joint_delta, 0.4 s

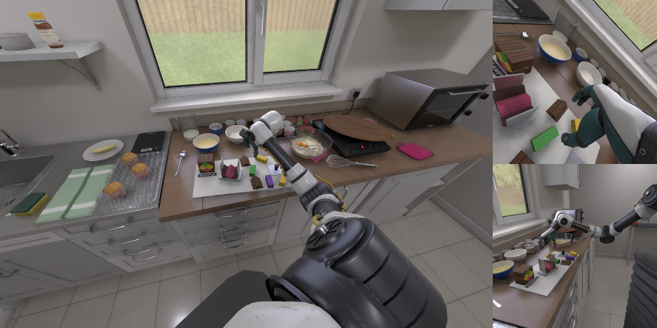R joints 22 44 97 36 -81 18, 516 -473 1028, 0 3 -100, 97 -23 0, 67, tips 15 5 124, 24 88 126, 6 87 125, -10 40 66, -21 39 59. Torso joints 419. Base. Head -40 43. Camera 57 -59 1527, 55 -47 -69, -64 -77 0

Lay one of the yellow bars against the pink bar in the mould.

R492494475442534329501t500499500i500501500m500500500r500500500l500500500 B500500500
